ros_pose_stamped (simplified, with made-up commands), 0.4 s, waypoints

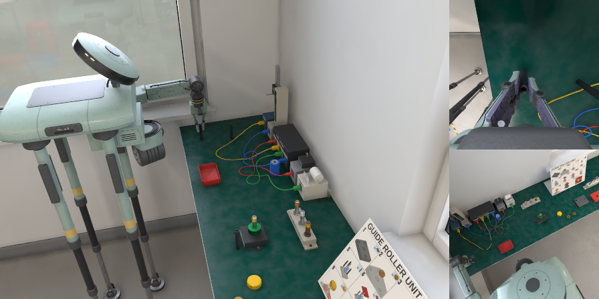R 484 407 82, 0 0 -100, 100 0 0, 14. Base. Camera 325 -1430 1175, 12 82 -56, 98 -19 -6
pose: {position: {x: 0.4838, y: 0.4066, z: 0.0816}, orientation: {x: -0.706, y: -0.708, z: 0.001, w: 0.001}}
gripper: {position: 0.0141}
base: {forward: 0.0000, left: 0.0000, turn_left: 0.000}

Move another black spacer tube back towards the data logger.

pose: {position: {x: 0.4847, y: 0.4039, z: 0.1036}, orientation: {x: -0.706, y: -0.708, z: 0.001, w: 0.001}}
gripper: {position: 0.0098}
base: {forward: 0.0002, left: 0.0000, turn_left: 0.000}
